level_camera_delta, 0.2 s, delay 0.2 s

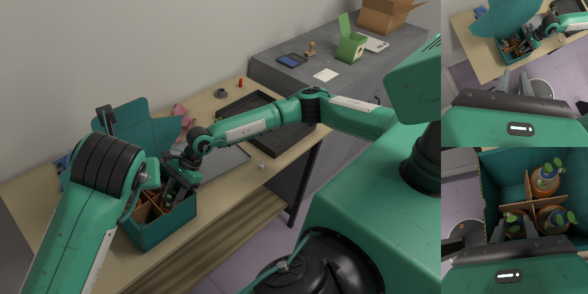R -117 812 642, -41 82 -40, -69 0 72, 39. L -144 473 410, -8 82 57, 99 -1 14, 22. Base. Camera 906, 3 68 74, 100 -4 0

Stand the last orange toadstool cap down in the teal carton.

R507466506 L500500500 B500500500
